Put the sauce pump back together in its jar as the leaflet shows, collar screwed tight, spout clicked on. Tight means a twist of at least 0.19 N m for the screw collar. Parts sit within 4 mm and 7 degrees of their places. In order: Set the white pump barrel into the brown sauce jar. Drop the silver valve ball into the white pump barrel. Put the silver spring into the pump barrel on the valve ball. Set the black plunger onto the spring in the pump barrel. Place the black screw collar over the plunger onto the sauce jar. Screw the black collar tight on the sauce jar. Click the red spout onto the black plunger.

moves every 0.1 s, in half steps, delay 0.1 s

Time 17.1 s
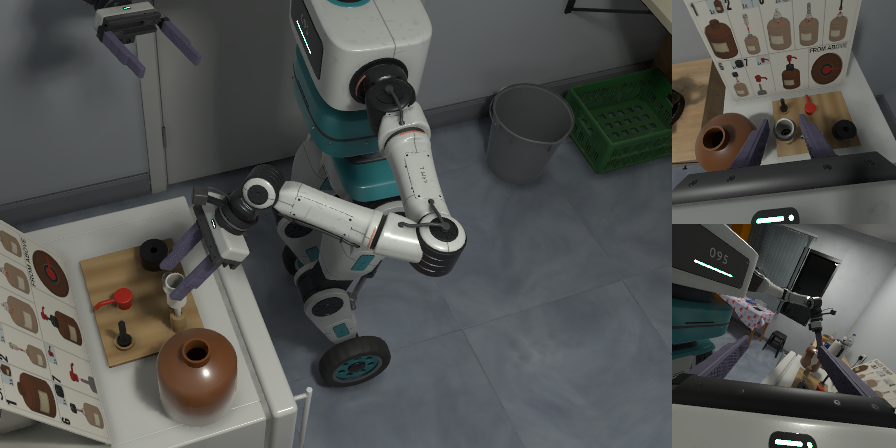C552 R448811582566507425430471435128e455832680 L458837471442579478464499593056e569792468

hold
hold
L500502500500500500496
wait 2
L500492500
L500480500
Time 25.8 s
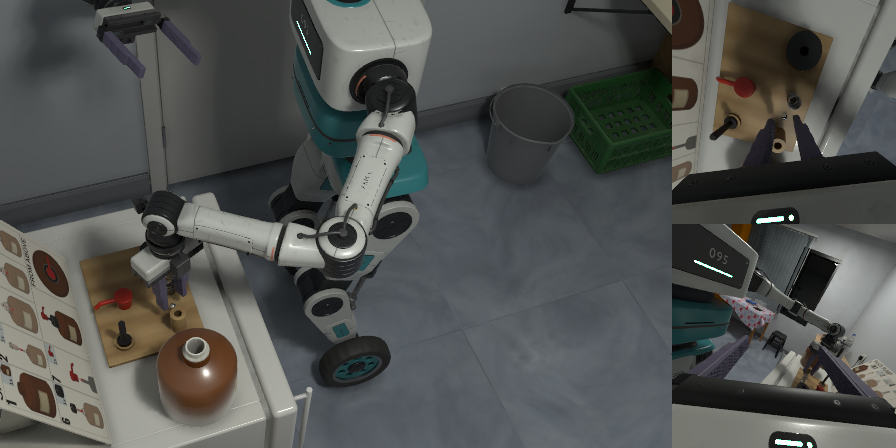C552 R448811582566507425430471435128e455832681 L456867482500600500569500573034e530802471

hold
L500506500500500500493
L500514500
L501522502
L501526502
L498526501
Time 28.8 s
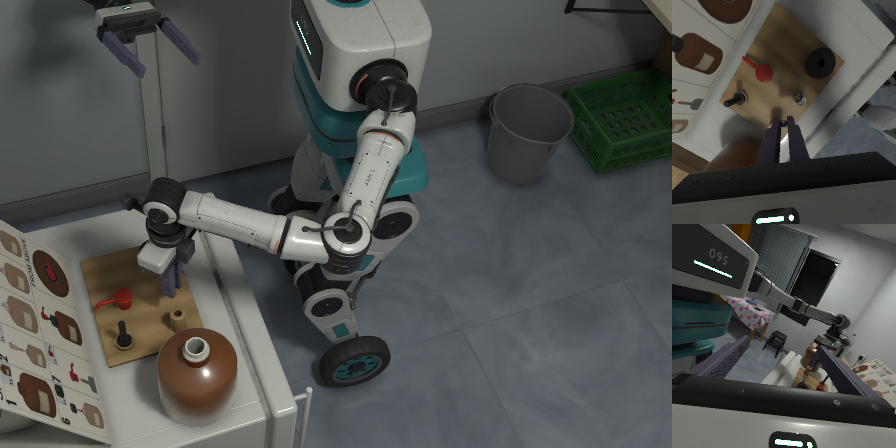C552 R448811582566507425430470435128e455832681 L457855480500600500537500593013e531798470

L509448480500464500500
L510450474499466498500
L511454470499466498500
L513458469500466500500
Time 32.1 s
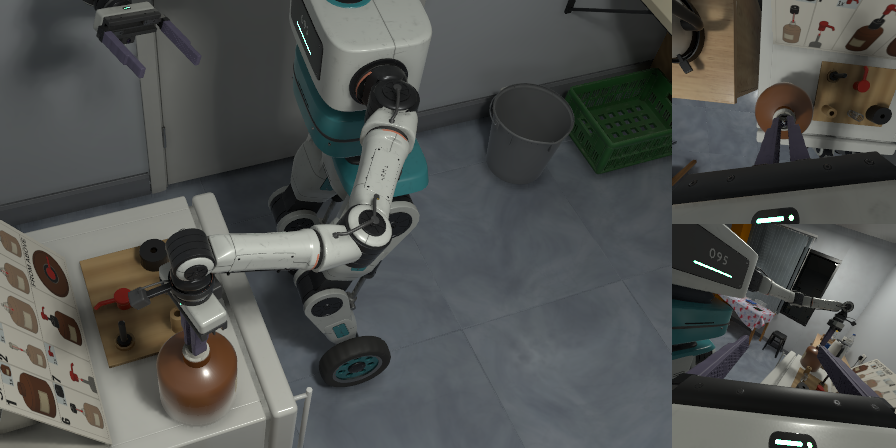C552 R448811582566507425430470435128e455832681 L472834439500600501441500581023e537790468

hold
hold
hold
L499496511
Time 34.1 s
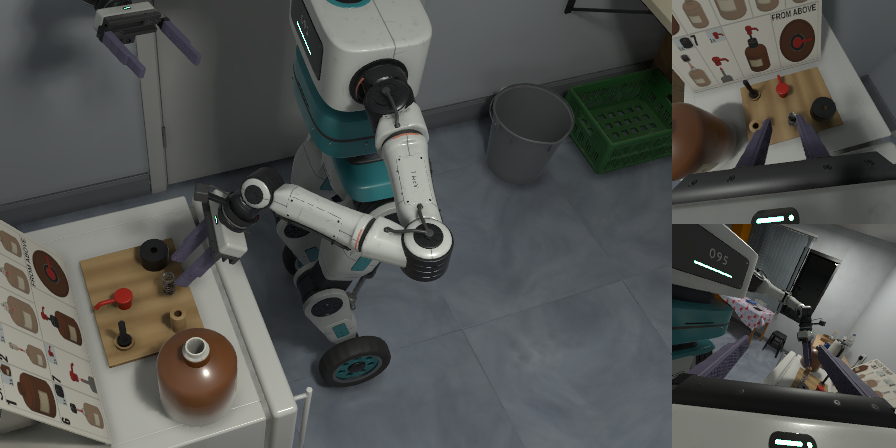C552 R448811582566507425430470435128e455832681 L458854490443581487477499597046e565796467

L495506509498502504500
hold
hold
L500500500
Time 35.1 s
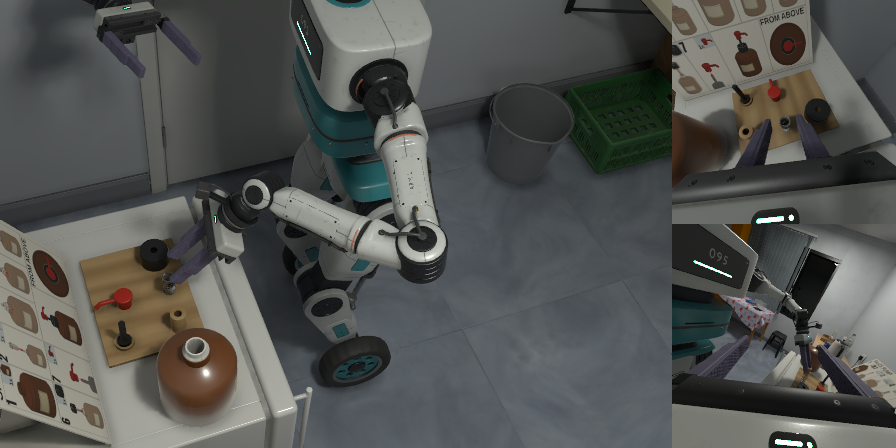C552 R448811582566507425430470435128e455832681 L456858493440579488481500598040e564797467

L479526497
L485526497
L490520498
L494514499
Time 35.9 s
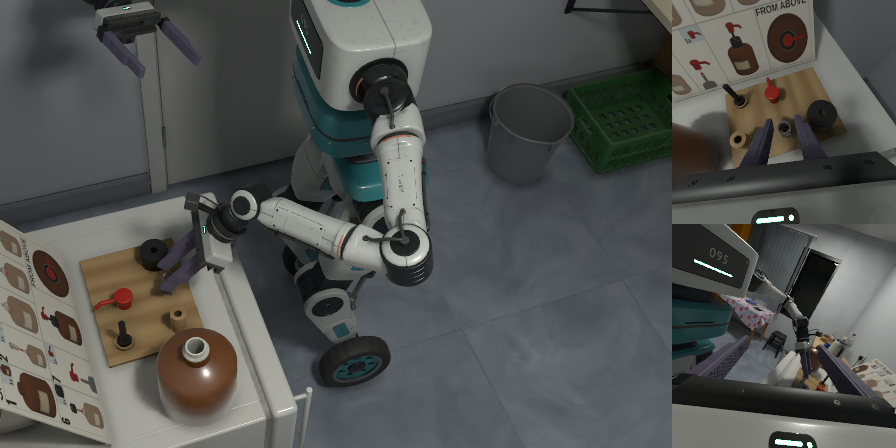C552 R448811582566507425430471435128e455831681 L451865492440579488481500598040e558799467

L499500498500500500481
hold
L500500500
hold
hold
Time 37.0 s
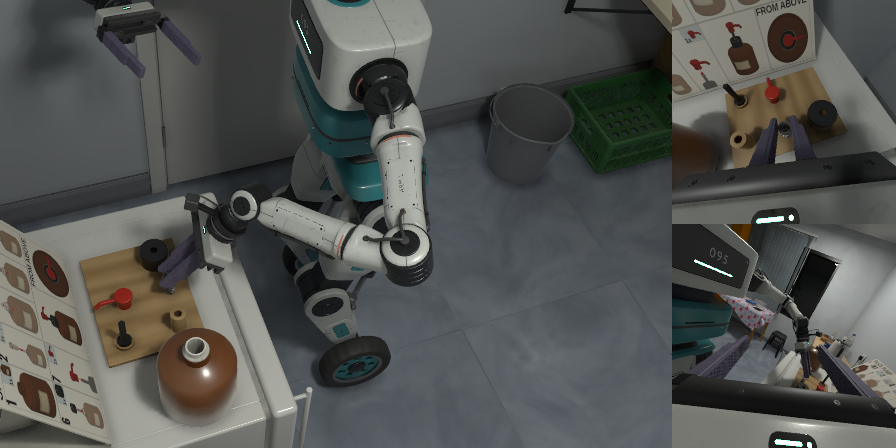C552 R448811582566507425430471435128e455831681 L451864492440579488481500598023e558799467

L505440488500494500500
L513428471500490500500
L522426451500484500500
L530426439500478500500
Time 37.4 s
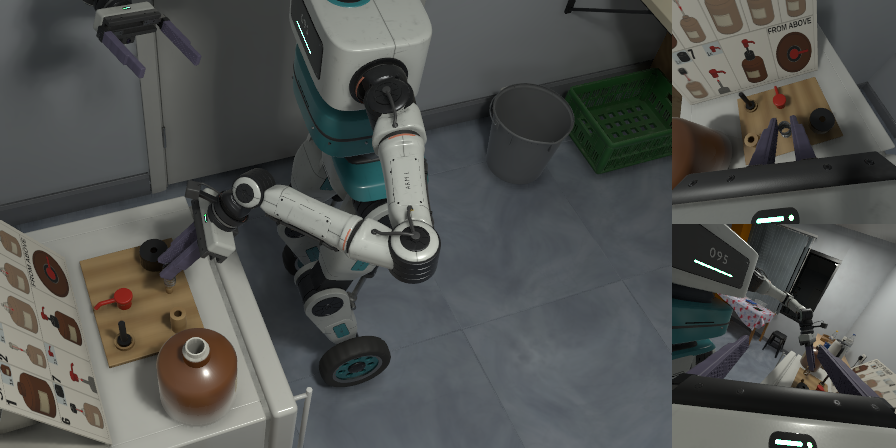C552 R448811582566507425430471435128e455831681 L453852489440579486476500597023e561796467

L534424434500474500500
L535424430500474500500
L534426428500474500500
L534430431499474498500
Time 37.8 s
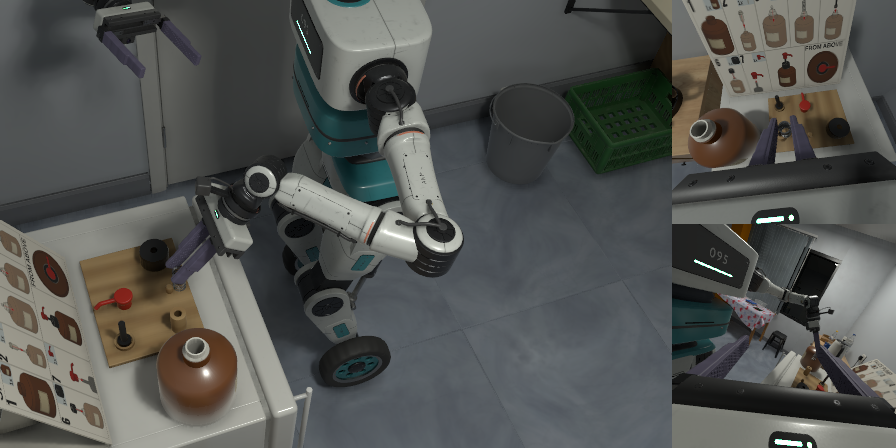C552 R448811582566507425430470435128e455832681 L460835474443579475459499591023e569792468

L532436435499476498500
L527452447500480500500
L520470461500486500500
L512486477500492500500
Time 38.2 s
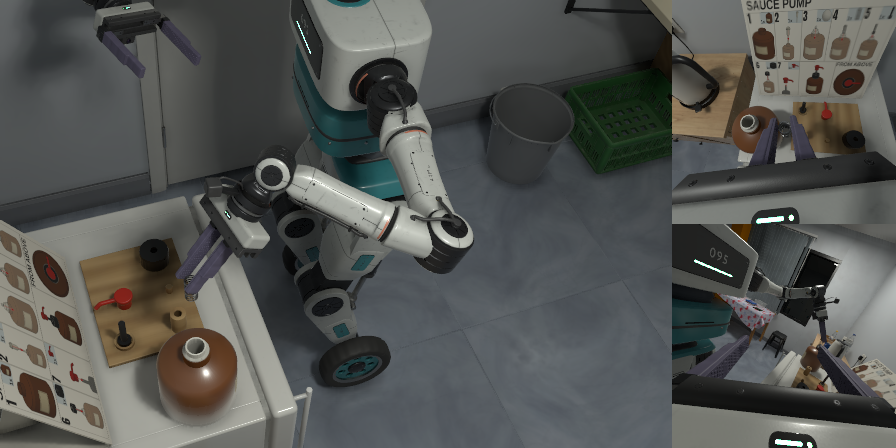C552 R448811582566507425430470435128e455832681 L467822461449579466444499583023e571790468

L504494492
L500498497
hold
hold
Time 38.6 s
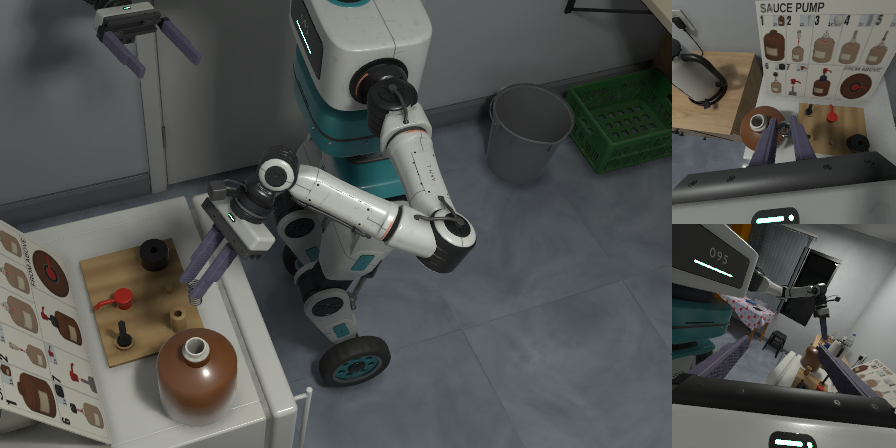C552 R448811582566507425430470435128e455832681 L468820458450579464441499581023e572790468

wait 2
L501502492
L502502480
L504502463
L505502449
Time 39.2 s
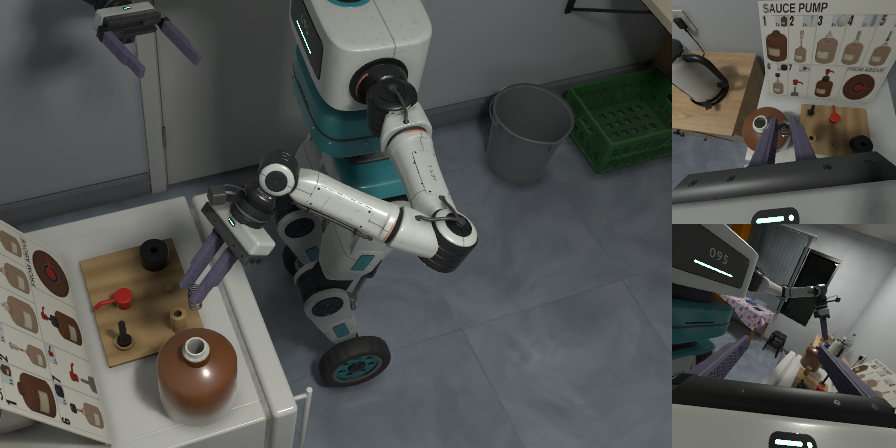C552 R448811582566507425430470435128e455831681 L468820455450579464441499581023e573790469

L506502438
L506504435
L505508447
L504512463
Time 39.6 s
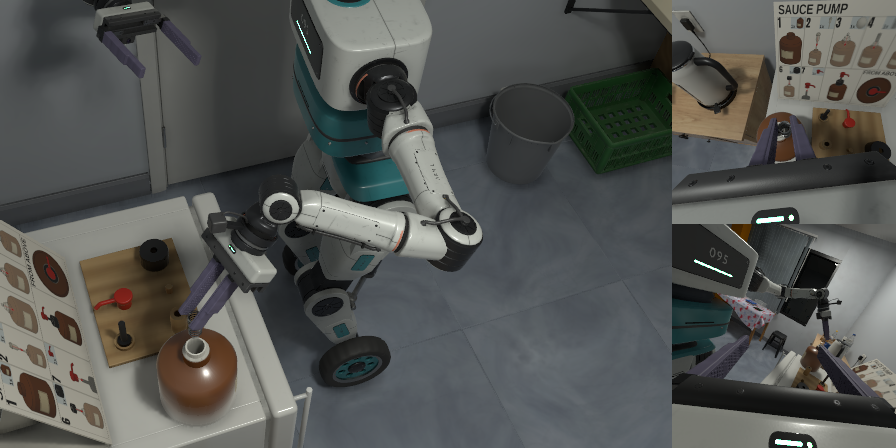C552 R448811582566507425430470435128e455831681 L470821442450579465441499581023e575790469

L502518480497498500500
L501524492
L500530497
L500532500
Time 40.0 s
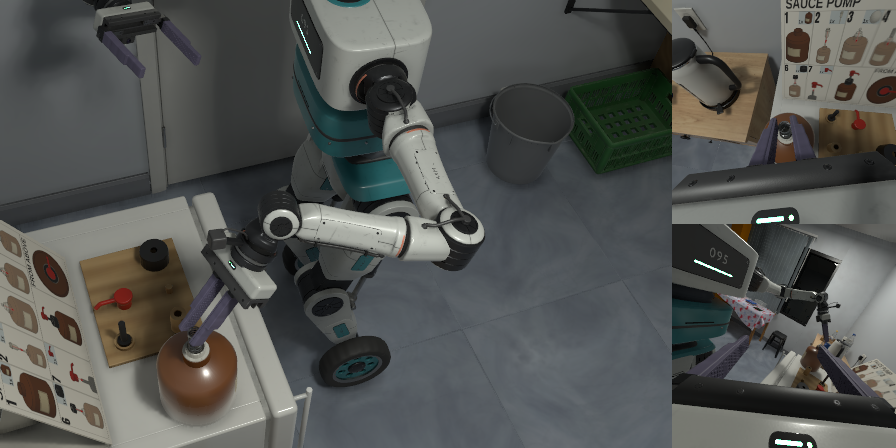C552 R448811582566507425430471435128e455831681 L470825438450579463441500581023e576790469

L500532500
L500528500
L501520502
L501510502
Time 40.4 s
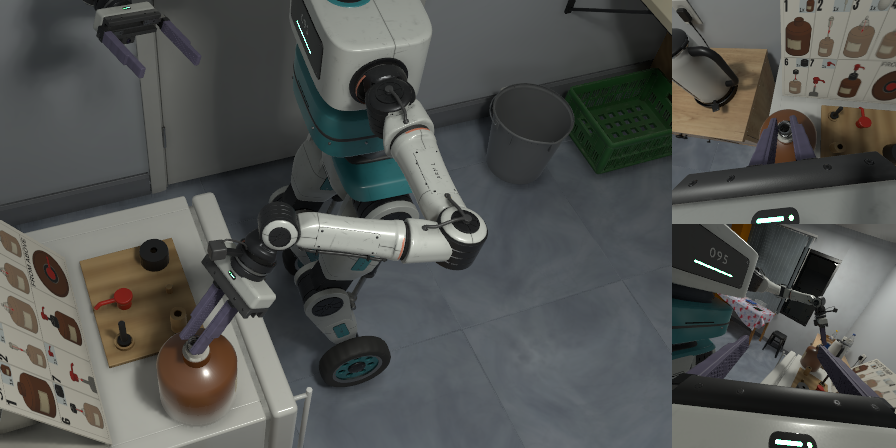C552 R448811582566507425430471435128e455831681 L470832438450579463441500581023e577790470

hold
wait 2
L499500498500500500517
hold
hold
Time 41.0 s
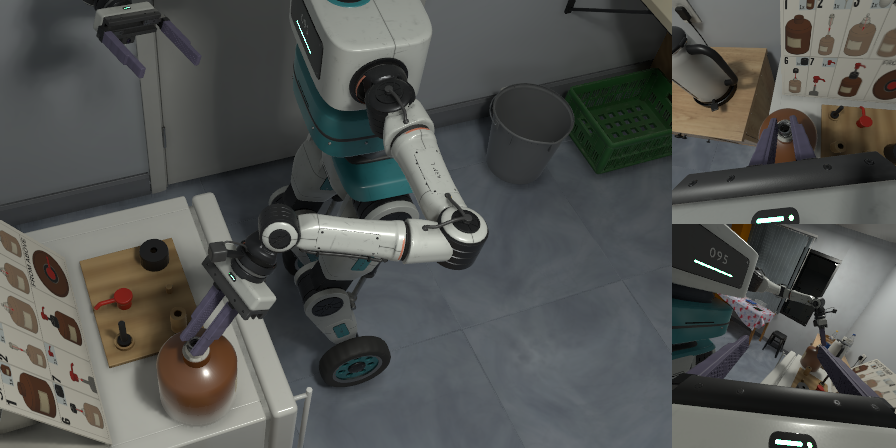C552 R448811582566507425430470435128e455831681 L470833438450579463441500581023e578790470

hold
hold
hold
L498496507
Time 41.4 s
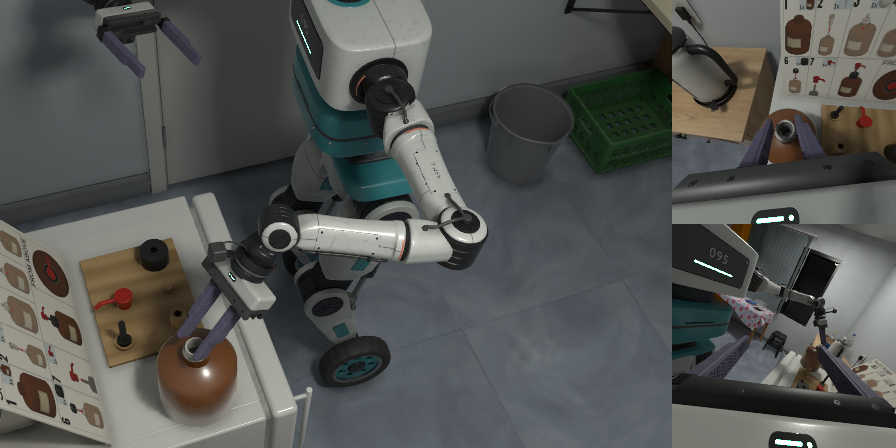C552 R448811582566507425430470435128e455831681 L470833438450579463441500581040e578790470

L496492517
L487488534500502500500
L473484556498504501500
L461496569500506503500
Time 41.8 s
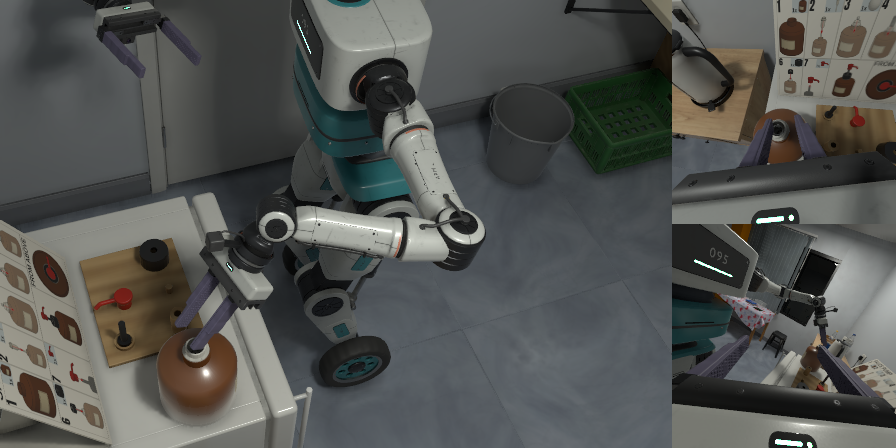C552 R448811582566507425430470435128e455831681 L468831443450579464442500581040e576790470

L450518572500508503500
L444540564498508501494
Re500502500 L439560552498508501500e446514490
L435570540500508503500
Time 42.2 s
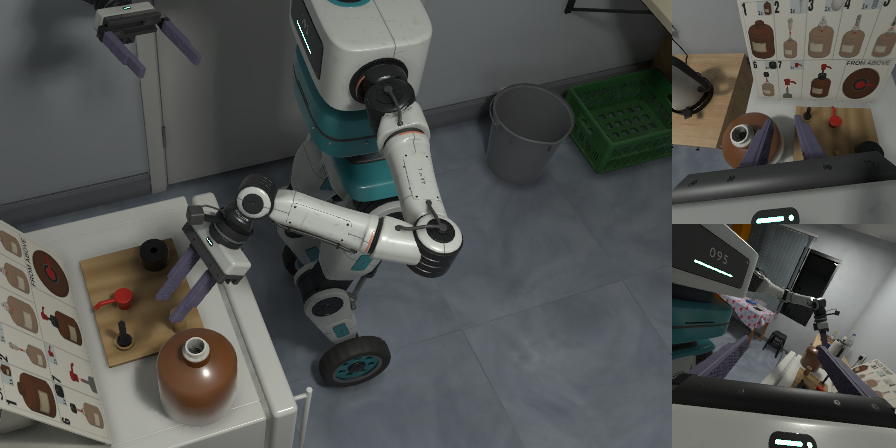C552 R448811582566507425430471435128e455831681 L457836458447577466446500584039e567793467

L433566529498508504500
L442562524500508503500
L453544515500506503500
L469526510
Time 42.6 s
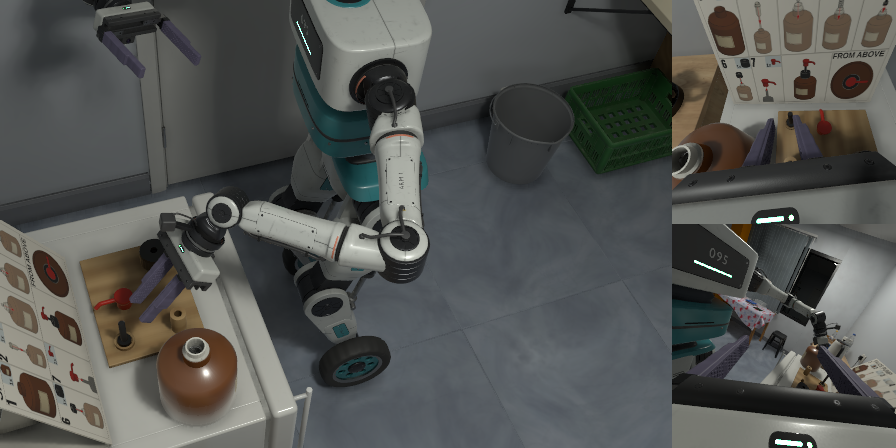C552 R448811582566507425430471435128e455832681 L443850464444576468451500587034e555796466

L484512506498502501500
L493504501
hold
L500500500
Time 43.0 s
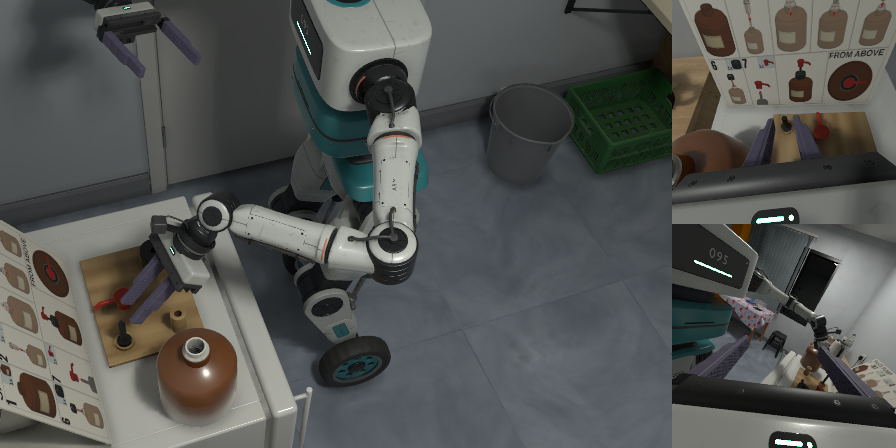C552 R448811582566507425430470435128e455832681 L440853465443576468452500588034e551798466

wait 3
L496506498500500500494
L492512496
L484524493
L480532488
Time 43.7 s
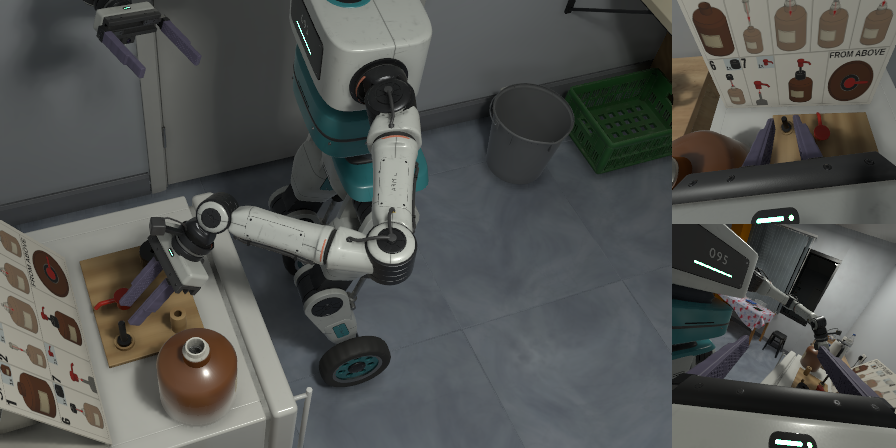C552 R448811582566507425430470435128e455832681 L439854464442575468452500588034e550799467

L480532488
L485528491
L489522496
L493516498
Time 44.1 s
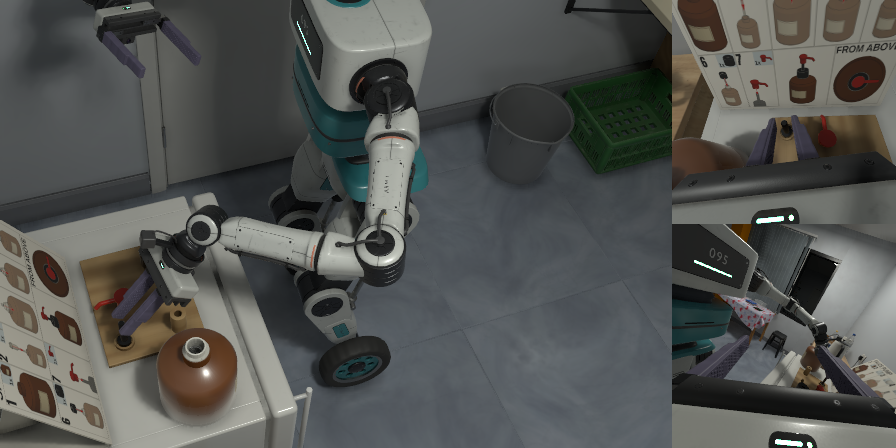C552 R448811582566507425430471435128e455832681 L435860462443576468452500588028e547801467

L497510497
L499506498
hold
hold
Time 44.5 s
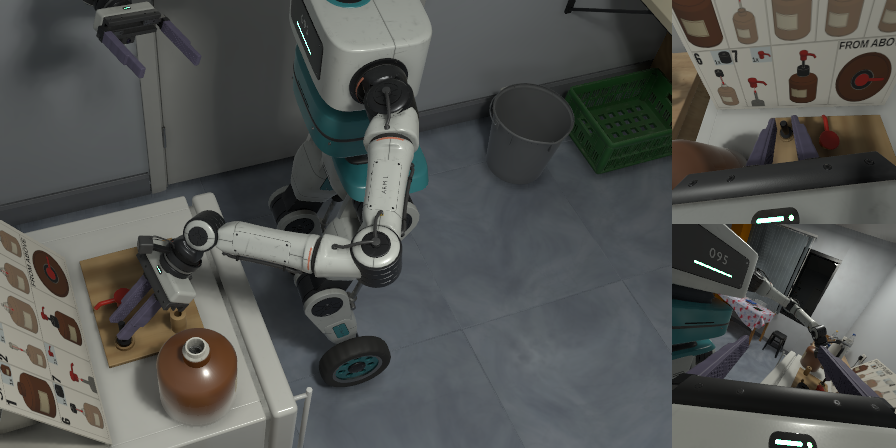C552 R448811582566507425430470435128e455832681 L434863462443576468452500588028e546802467

L500500500500500500481
hold
hold
hold
hold
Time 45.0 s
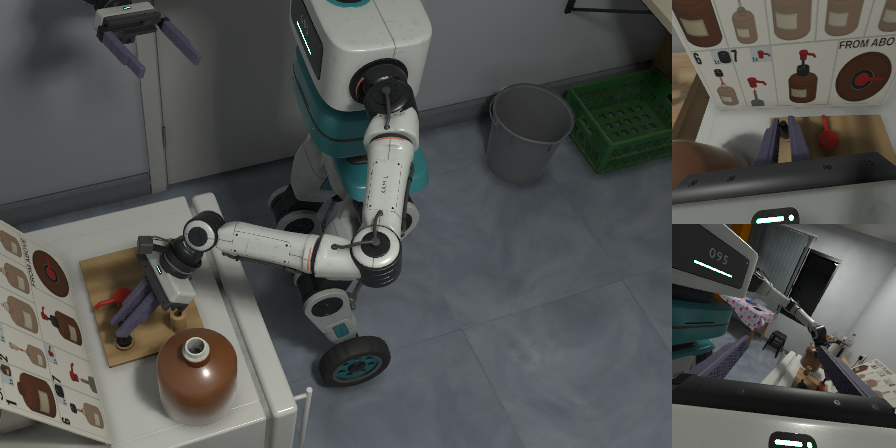C552 R448811582566507425430470435128e455832681 L434863462443576468452500588011e545802467

hold
L500500500500500500497
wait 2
L502490499
L504476499
L510454497500498500500
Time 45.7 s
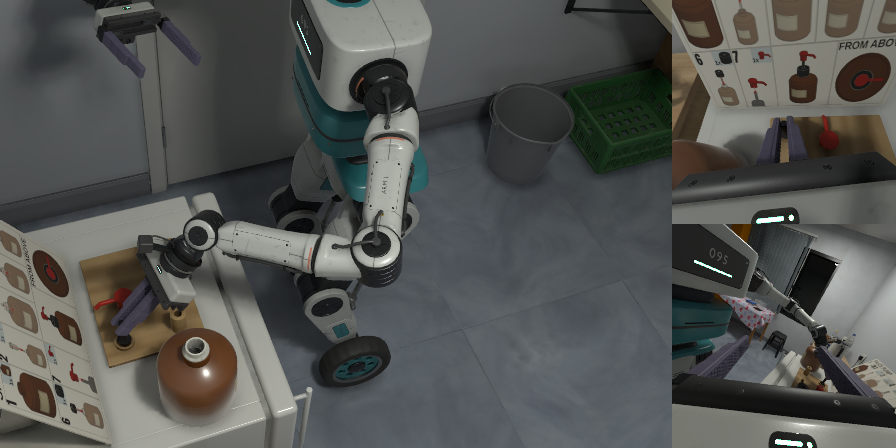C552 R448811582566507425430471435128e455832681 L434862461443576468452500588011e546802467

L521436493500496500500
L528420490500494500500
L535412489500492500500
L537406488500492500500
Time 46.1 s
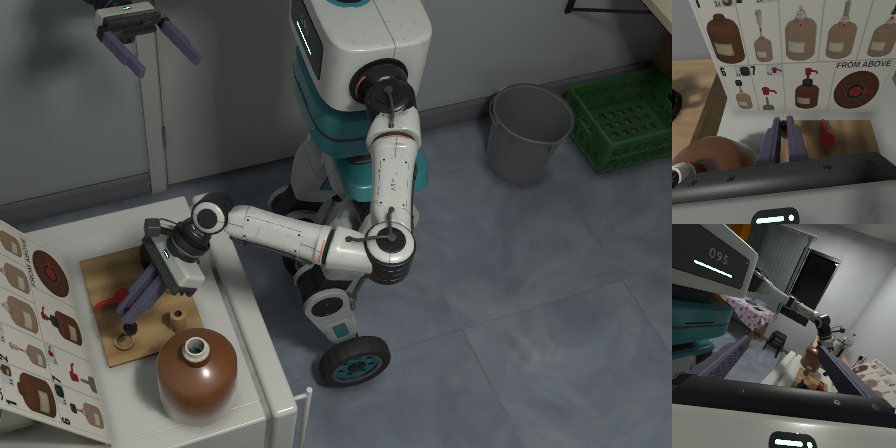C552 R448811582566507425430470435128e455832681 L439847460444575466449500586011e550798467

L537406488500492500500
L534410488500490500500
L532418489502492499500
L528436490502494499500
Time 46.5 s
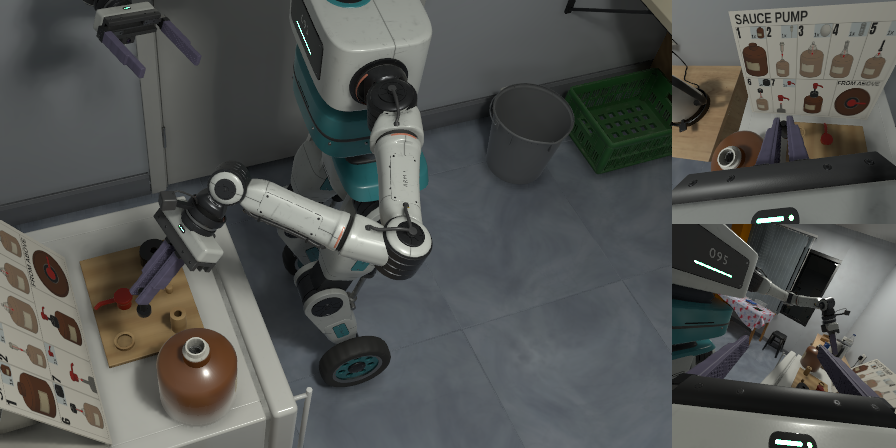C552 R448811582566507425430470435128e455832681 L447827457446575463443500582011e555794466

L524458491500494500500
L513480494
L506494498
hold
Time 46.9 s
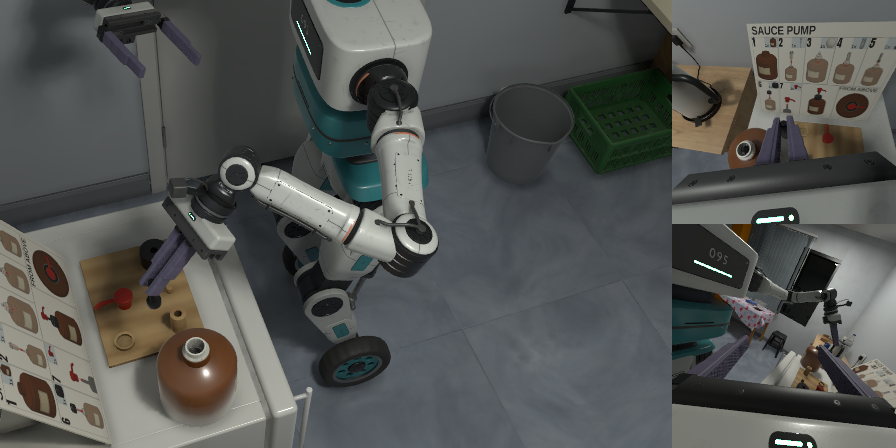C552 R448811582566507425430470435128e455832681 L451819456447575462441500581011e557792466

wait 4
L503500495
L511500488
L523500478
L533502471
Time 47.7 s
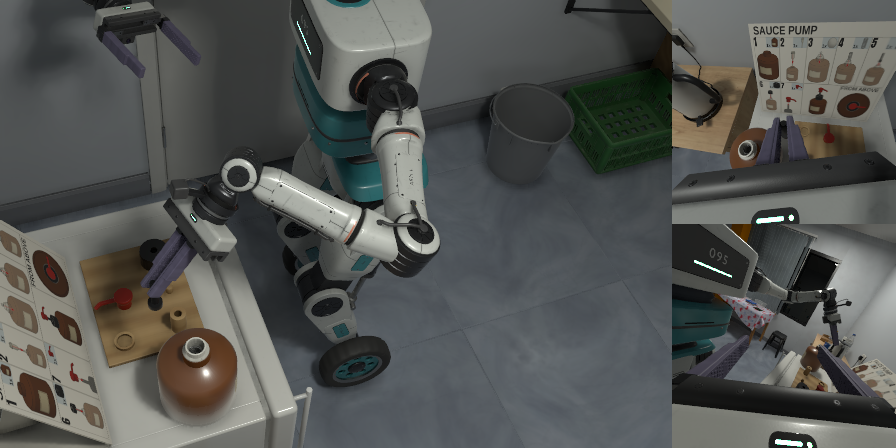C552 R448811582566507425430471435128e455832681 L452819455447575461441500581011e558792466

L538502464
L541500461499500498500
L544500459
L542502460
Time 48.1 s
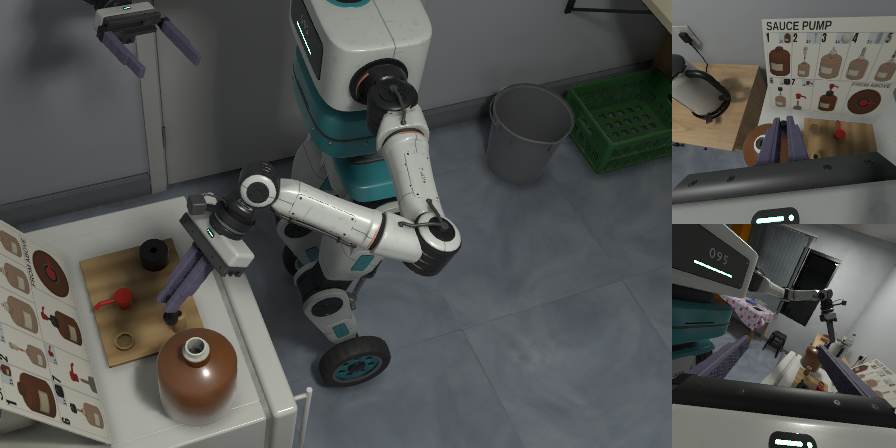C552 R448811582566507425430470435128e455832681 L460819447447576461441500581011e567791467

L539504463
L534506469
L522512479
L512516490
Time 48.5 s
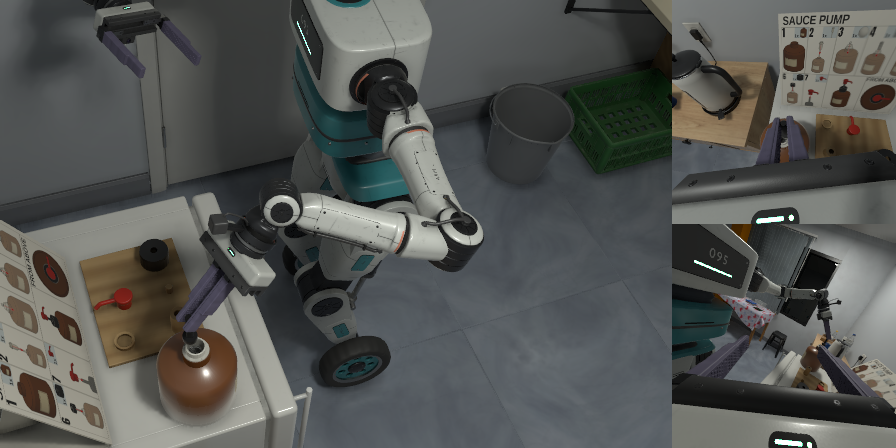C552 R448811582566507425430471435128e455832681 L469820439447576461441500581011e576790470

L505518496
L502518499
L500516500
L500514500
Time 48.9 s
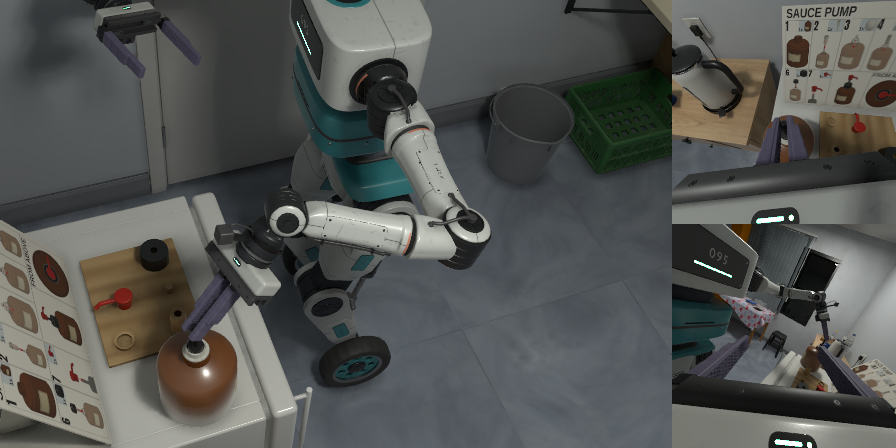C552 R448811582566507425430471435128e455832681 L470823438447576461441500581011e579790470

L500508500
L500504500
hold
hold
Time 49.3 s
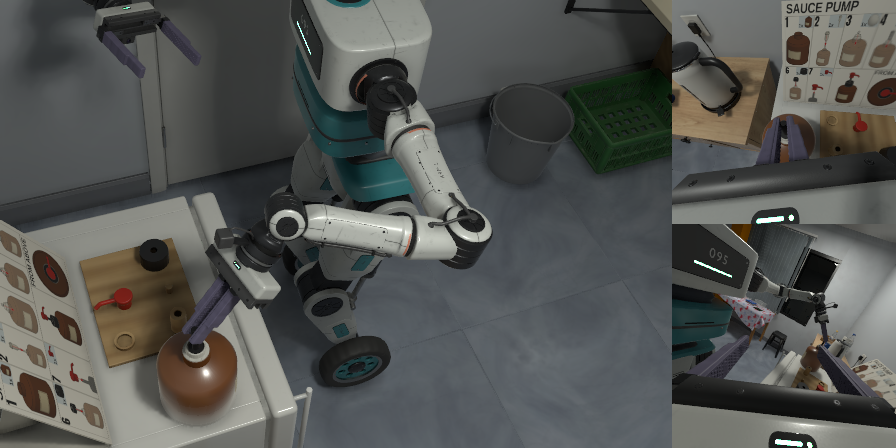C552 R448811582566507425430470435128e455832681 L470825438447576461441500581011e579790470

hold
L500500500500500500531
hold
hold
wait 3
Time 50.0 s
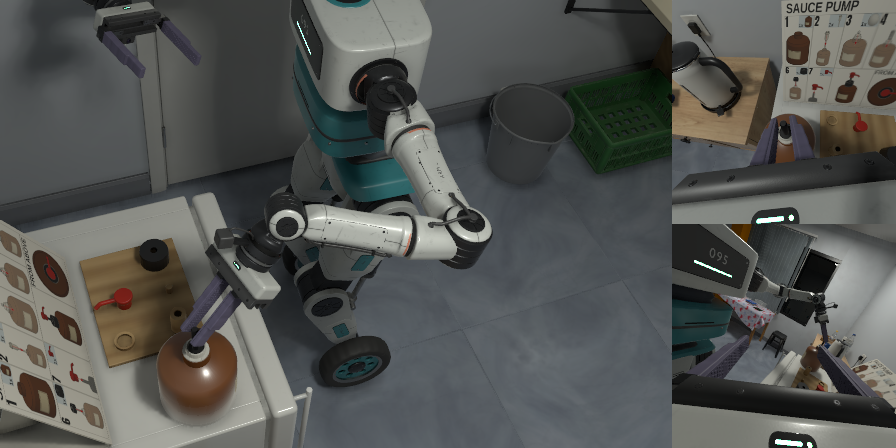C552 R448811582566507425430470435128e455832681 L470826438447576461441500581032e579790470

hold
hold
L503496503
L509488508
L519474520502498499500
